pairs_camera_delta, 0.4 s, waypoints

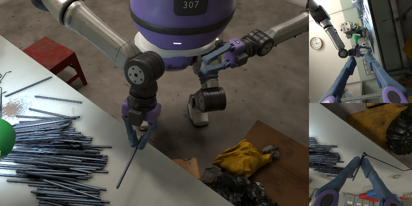R -42 102 713, -10 83 54, 94 26 -23, 5. L 158 -115 825, -87 39 -32, 1 64 77, 25. Camera 669, 0 -65 -76

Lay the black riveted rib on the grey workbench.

R: position x=-19 y=+18 z=-7 rotation rx=+0.0 ry=-7.7 rz=-9.1 grip=-5 | L: position x=+0 y=+0 z=+0
